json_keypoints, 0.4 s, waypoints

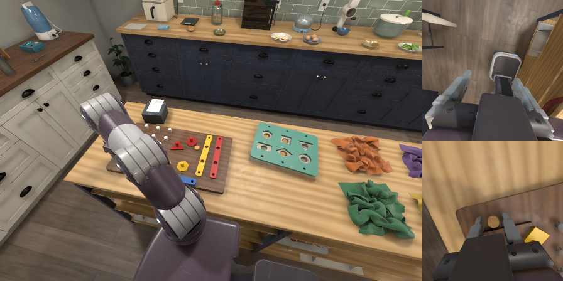R 500 -450 43, 20 -2 -98, -7 -100 0, 44. L 317 231 186, 0 0 -100, 0 -100 0, 94. Base. Head -78 51. Camera -42 -75 752, 13 -61 -78, -98 -21 0
{"right": {"points": [475.5, -448.2, 160.6, 502.2, -418.1, 43.1, 497.9, -482.0, 43.2]}, "left": {"points": [317.2, 231.2, 306.3, 317.0, 174.2, 186.3, 317.0, 288.2, 186.3]}, "base": [0.0, 0.0, 0.000], "head": [-1.363, 0.896]}

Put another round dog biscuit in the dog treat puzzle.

{"right": {"points": [474.9, -448.0, 166.2, 500.9, -428.9, 48.7, 498.1, -470.8, 48.8]}, "left": {"points": [317.3, 231.3, 306.2, 317.2, 174.1, 186.3, 317.2, 288.1, 186.2]}}
